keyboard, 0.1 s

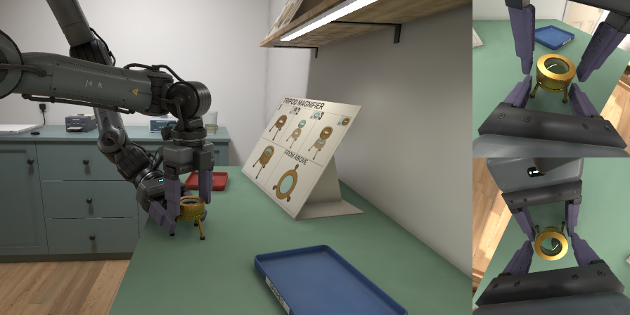R -89 248 636, 0 100 0, 64 0 77, 75. L -99 289 645, 69 38 -62, -67 0 -74, 74. Base. Camera 317, 1 23 97, 100 -2 0

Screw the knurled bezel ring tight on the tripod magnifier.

R> z10 L> z17
